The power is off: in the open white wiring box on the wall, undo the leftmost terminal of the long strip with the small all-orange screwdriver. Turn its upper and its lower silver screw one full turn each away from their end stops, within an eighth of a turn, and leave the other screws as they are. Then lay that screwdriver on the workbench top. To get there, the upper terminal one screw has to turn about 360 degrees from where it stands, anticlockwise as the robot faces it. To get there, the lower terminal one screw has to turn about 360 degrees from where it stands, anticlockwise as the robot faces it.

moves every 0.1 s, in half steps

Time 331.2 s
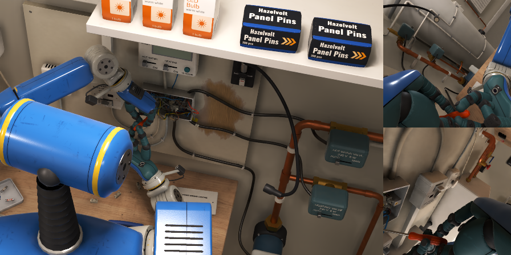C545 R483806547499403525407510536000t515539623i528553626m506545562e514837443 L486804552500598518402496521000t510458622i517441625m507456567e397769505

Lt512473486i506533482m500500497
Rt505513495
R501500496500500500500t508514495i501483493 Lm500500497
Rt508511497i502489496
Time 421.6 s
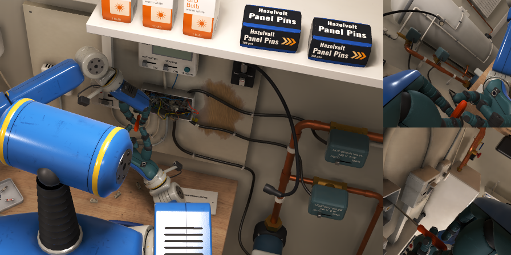C545 R483807547500402521402504521009t514530625i515564625m507544574e516835449 L483804553508598516402504520000t517464624i516444626m507455563e393773504

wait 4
R501496498
hold
hold
R501496498t501506500i501495500
R503496499
Rt500506500
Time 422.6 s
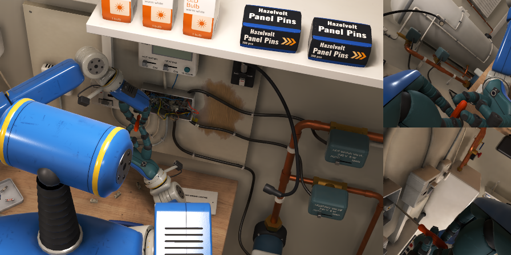C545 R483807548500402521402504521004t515534625i516561625m507544574e516835449 L483804553508598516402504520000t517464624i516444626m507455563e393773504

Rt500505500i500495500
Rt500505500i499500500
Rt500503499i500497499
Rt501510496i502490496m500500498
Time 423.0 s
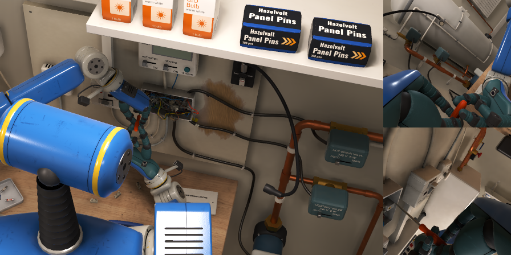C545 R483807548500402521402504521000t515537625i516560626m507544574e516835449 L483804553508598516402504520000t517464624i516444626m507455563e393773504

Rt502516494i503483494m500500497
Rt502517493i503482493m500500497
Rm500500497
Rt501517493m500500497
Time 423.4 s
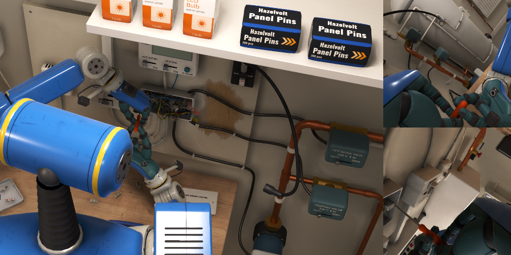C545 R483807548500402521402504521000t515538624i516558625m507544571e516835449 L483804553508598516402504520000t516464624i516444626m507455563e393773504

Rm500500497
Rm500500497 Lt502483493i503518492
hold
Rm500500497
